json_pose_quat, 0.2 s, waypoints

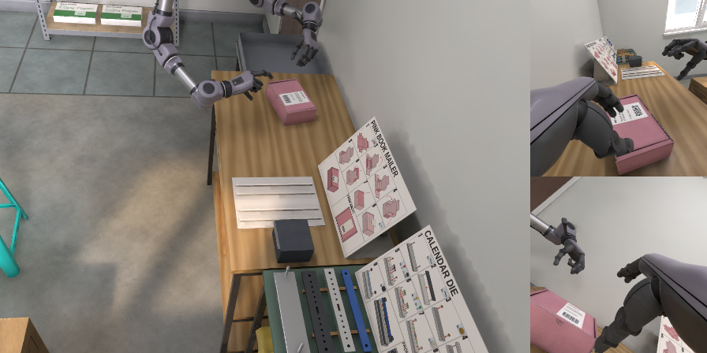R 439 -205 983, 43 71 -55, 29 47 83, 96, tips 15 -12 123, 26 106 124, 5 106 126, -11 40 66, -27 38 60. L 434 79 973, -13 -51 -85, -84 51 -17, 47, tips 15 -16 125, 23 -78 125, 5 -78 126, -11 -40 66, -27 -38 59. Base. Camera 1164 -1452 2039, -30 61 -73, 81 57 14
{"right": {"position": [0.439, -0.205, 0.983], "rotation": [0.127, 0.238, 0.849, 0.454], "gripper": 0.096, "thumb": [0.015, -0.012, 0.123], "index": [0.026, 0.106, 0.124], "middle": [0.005, 0.106, 0.126], "ring": [-0.011, 0.040, 0.066], "little": [-0.027, 0.038, 0.060]}, "left": {"position": [0.434, 0.079, 0.973], "rotation": [0.187, 0.453, -0.848, 0.202], "gripper": 0.047, "thumb": [0.015, -0.016, 0.125], "index": [0.023, -0.078, 0.125], "middle": [0.005, -0.078, 0.126], "ring": [-0.011, -0.040, 0.066], "little": [-0.027, -0.038, 0.059]}, "base": [0.000, 0.000, 0.000]}

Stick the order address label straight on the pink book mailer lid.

{"right": {"index": [0.025, 0.105, 0.124], "middle": [0.005, 0.107, 0.126], "ring": [-0.012, 0.040, 0.065]}, "left": {"position": [0.426, 0.085, 0.976], "rotation": [0.193, 0.453, -0.846, 0.203], "gripper": 0.050, "thumb": [0.015, -0.015, 0.125], "index": [0.023, -0.079, 0.125], "middle": [0.005, -0.079, 0.126]}}
